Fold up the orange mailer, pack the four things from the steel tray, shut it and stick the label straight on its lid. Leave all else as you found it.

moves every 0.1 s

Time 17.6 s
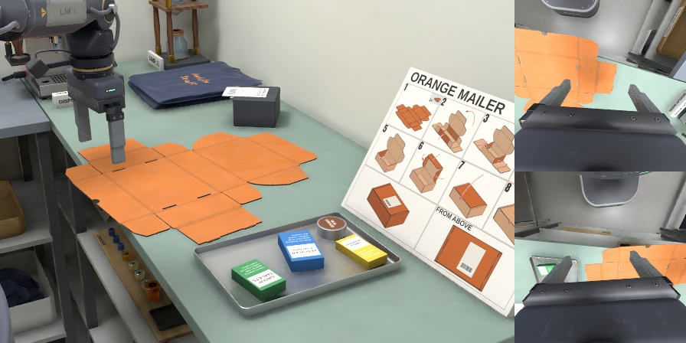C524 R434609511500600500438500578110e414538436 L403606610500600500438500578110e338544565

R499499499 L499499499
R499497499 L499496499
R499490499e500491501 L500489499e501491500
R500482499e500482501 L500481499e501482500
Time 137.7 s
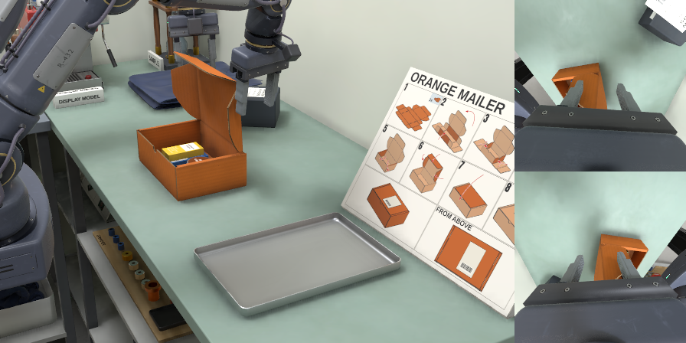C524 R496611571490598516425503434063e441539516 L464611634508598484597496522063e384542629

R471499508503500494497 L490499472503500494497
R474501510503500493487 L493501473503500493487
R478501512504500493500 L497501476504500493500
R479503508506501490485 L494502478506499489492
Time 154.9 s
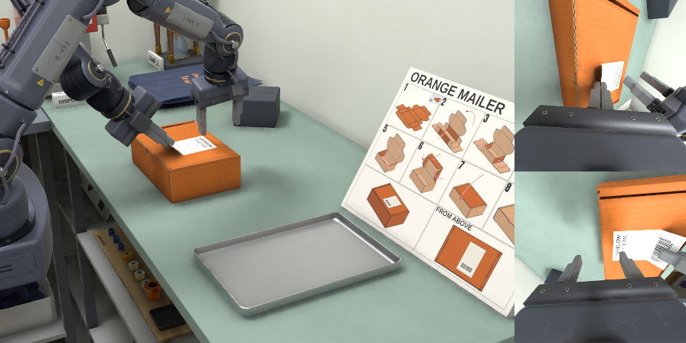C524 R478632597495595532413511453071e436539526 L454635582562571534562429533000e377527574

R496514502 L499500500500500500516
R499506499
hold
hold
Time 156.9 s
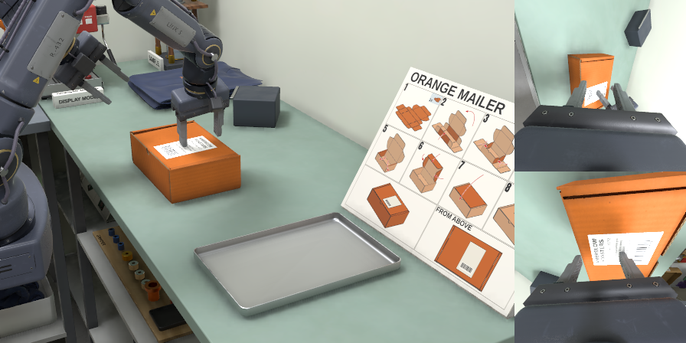C524 R468636593494595532413511453071e433535523 L424610600562571533562429534050e334521609

R497491498 L494496507
R484492491
R471498484
R477505488
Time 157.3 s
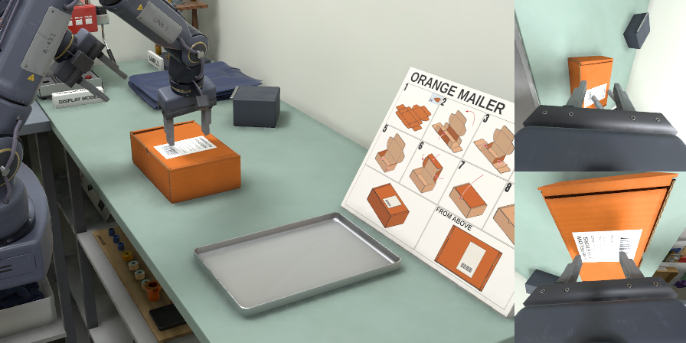C524 R460634589495594533413512453071e429532519 L424610600562571534563429533050e332522611

R491510495
R499508499
R500500499
R501486496
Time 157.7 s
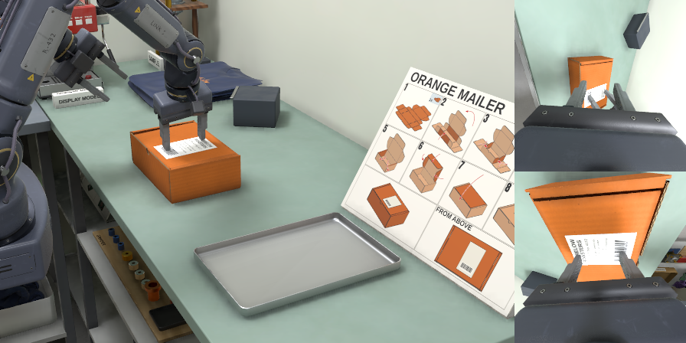C524 R460636588494594532413511453071e429532519 L424610600562571534563430533050e332522611

R502470490e486489484
R503462476e482485473
R505464463
R507468456
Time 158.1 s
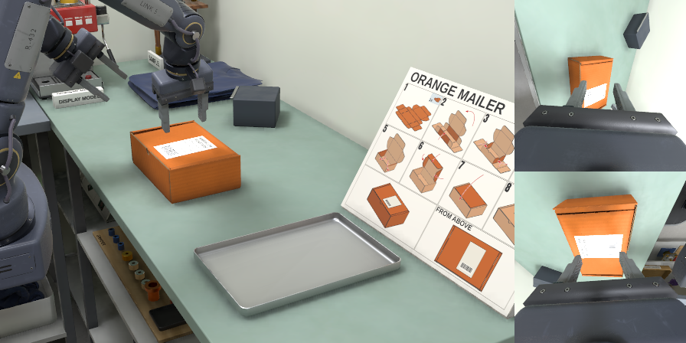C524 R462621576495594533413512453071e422526507 L424610600562571534563429533050e332522611

R508470453
R507470453500500500500
R506472457
R503483474
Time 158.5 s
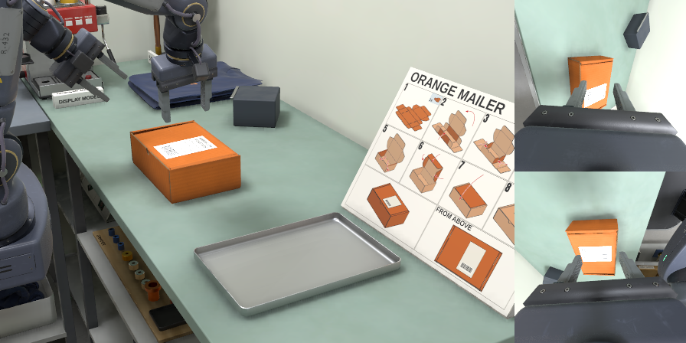C524 R465609558495594533413512453071e415523491 L424610600562571534563429533050e332522611

R501494490
hold
hold
hold
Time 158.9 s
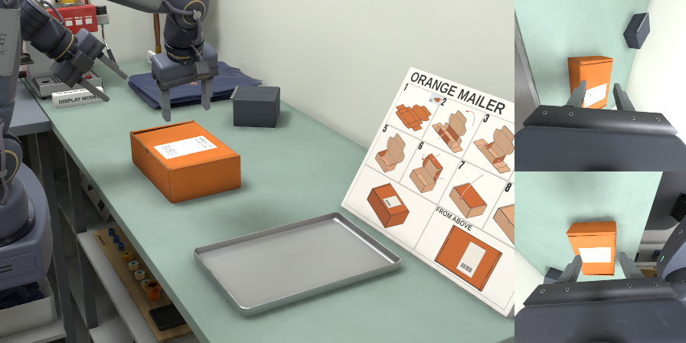C524 R465608557495594533413512453071e414523489 L424610600562571534563430533050e332522611

hold
hold
hold
hold
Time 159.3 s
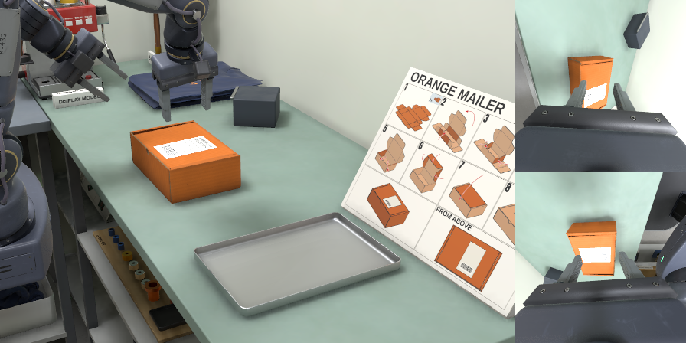C524 R465608557495594533413512453071e414523489 L424610600562571534563429533050e332522611

hold
hold
hold
hold
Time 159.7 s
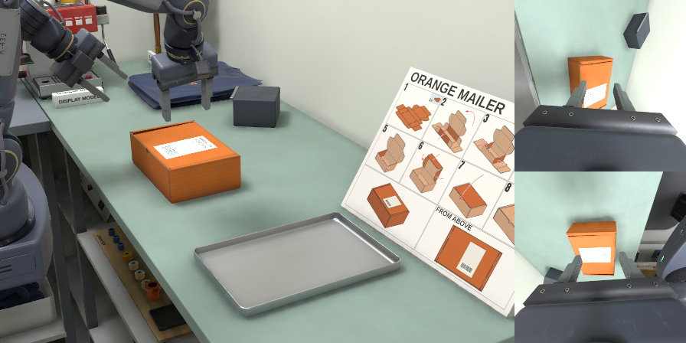C524 R465608557495594533413512453071e414523489 L424610600562571534563429533050e332522611

done
